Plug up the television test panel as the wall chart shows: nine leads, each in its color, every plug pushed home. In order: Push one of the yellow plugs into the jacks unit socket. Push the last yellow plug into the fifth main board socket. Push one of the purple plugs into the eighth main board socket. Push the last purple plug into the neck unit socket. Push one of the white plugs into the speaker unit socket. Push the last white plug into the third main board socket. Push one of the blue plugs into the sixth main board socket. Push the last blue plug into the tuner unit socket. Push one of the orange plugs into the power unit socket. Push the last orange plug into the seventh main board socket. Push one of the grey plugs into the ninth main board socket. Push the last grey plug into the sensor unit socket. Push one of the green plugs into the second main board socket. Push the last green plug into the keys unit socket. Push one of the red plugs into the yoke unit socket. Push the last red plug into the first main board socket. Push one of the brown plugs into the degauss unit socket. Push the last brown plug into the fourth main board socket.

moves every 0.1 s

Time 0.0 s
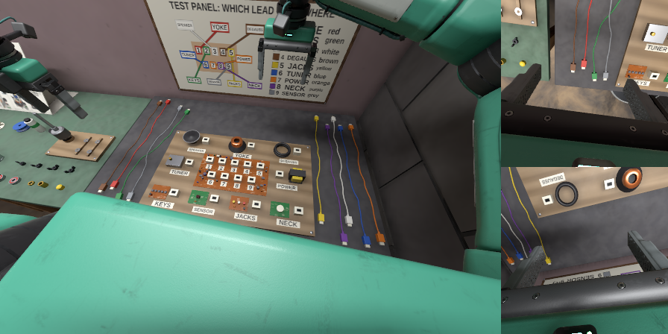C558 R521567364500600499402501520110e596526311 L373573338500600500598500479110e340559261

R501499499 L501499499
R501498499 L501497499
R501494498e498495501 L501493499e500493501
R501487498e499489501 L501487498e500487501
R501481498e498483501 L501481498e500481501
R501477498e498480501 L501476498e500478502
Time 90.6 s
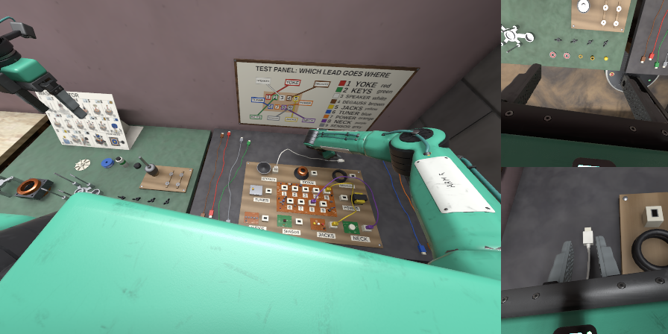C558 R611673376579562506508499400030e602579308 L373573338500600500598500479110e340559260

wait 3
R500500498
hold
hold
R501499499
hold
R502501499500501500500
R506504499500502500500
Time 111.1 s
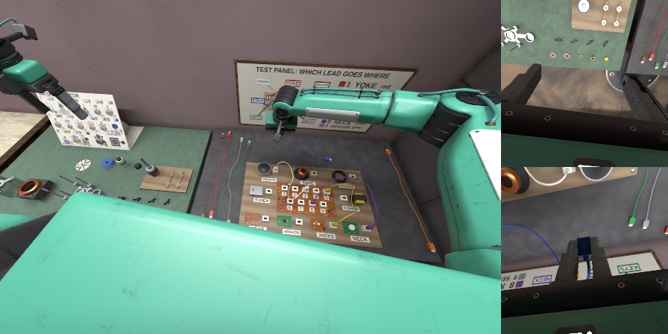C558 R526633370503597526400501510017e604556311 L373574338500600500598500479110e340559260

R499499475511500499500
R511498458510500500500
R519498447510500500500
R523499442510500499500e530499482
R523501442510500498500e526502483
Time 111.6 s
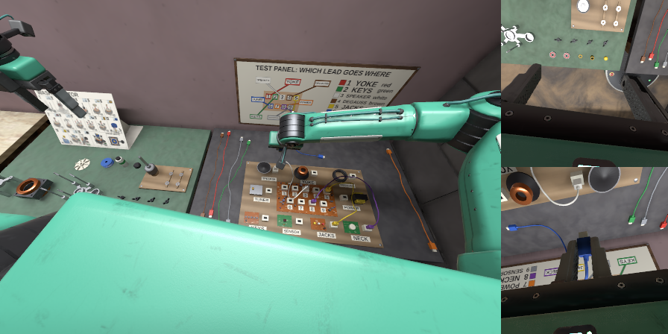C558 R530631349504590544400500509017e615554305 L373573338500600500598500479110e340559261

R522504444510501498500e523508484
R521513446511501499500e519517485
R520519450511500499500
R518528457510500499500
R515534465509501499500
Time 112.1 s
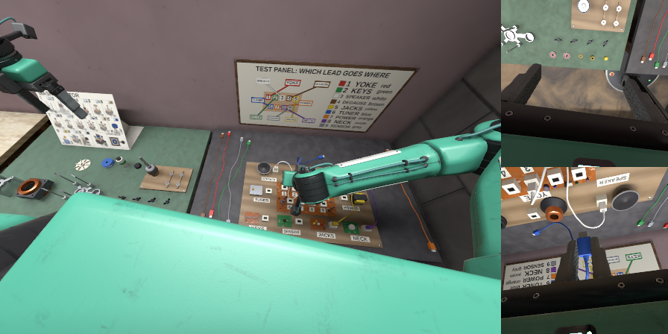C558 R540639323505580560400499510017e625564297 L373573338500600500598500479110e340559261

R510536475507501499500e499534493
R506535484505500499500e496527496
R503532492e495522497
R502531496
R501530499e500527489
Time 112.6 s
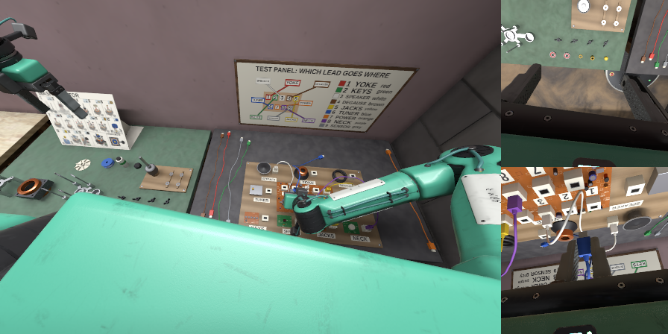C558 R543657316507575566401500510017e624579294 L373573338500600500598500479110e340559261

R501529499e502528486
R502526498e500521490
R501521499e497513496
R500515499e496508499
R500510499
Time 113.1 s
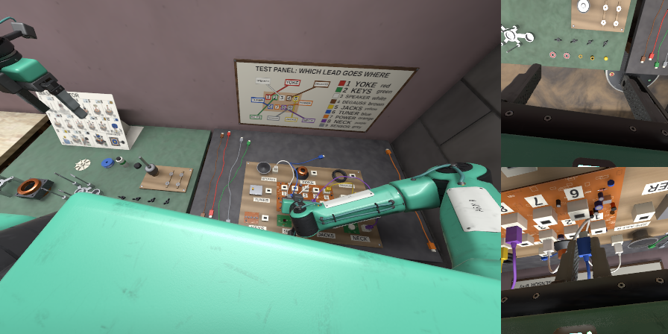C558 R543670316507575566401500510017e623589290 L373573338500600500598500479110e340559261

hold
hold
hold
hold
R501500499
R502502499
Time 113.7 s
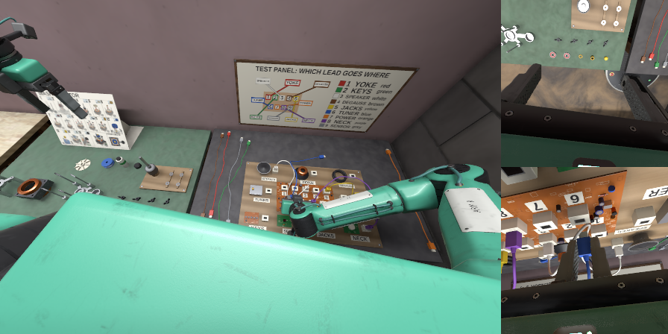C558 R543671316506575566401500510017e623590290 L373573338500600500598500479110e340559261

R502504499
R502505498
R502505498
R502505498
R501505499e501508494
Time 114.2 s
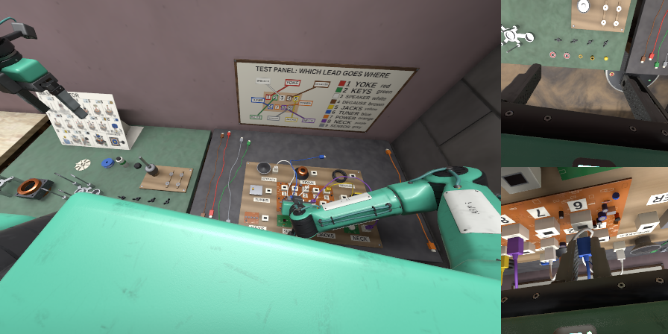C558 R544674316506575566401500510017e623591289 L373573338500600500598500479110e340559261

R500505499e502511491
R501505499e502510491
R501506498
R500508498
R500508499
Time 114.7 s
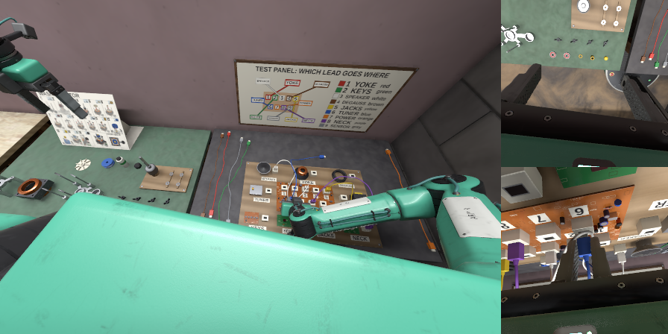C558 R544676316507574567401500510017e624595286 L373573338500600501598500479110e340559261

R500510500
R501500500500500500500
R501500500499500501500
hold
hold
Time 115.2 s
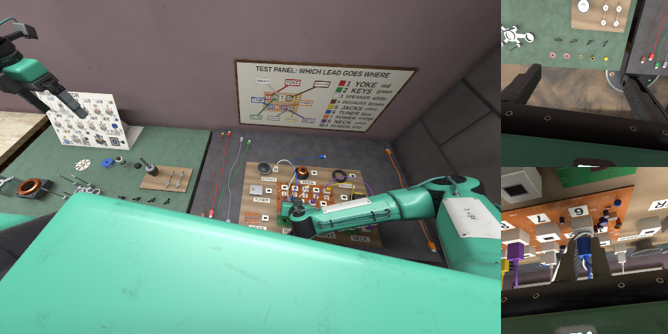C558 R544675315507574567401500510017e624596285 L373573338500600500598500479110e340559261

hold
hold
R501499499499500500500
hold
hold
